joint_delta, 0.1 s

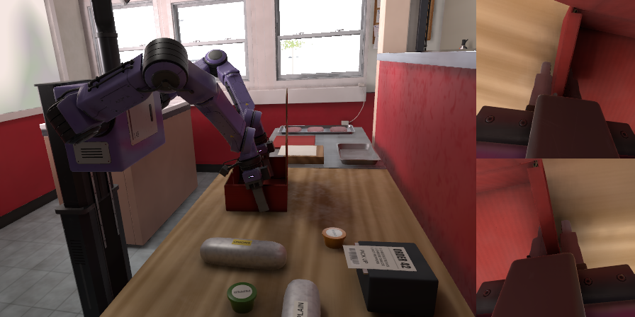R joints 118 11 41 101 -70 -55 96, 509 -71 841, 26 -7 -96, 1 -100 8, 17. L joints 122 36 36 112 -81 -56 88, 509 204 851, 27 7 -96, 2 -100 -6, 15. Torso joints 730. Base. Camera 604 -976 1264, -17 94 -29, 99 16 -6

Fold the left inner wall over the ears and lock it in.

R500485492497490496518495 L501486499497502489512493
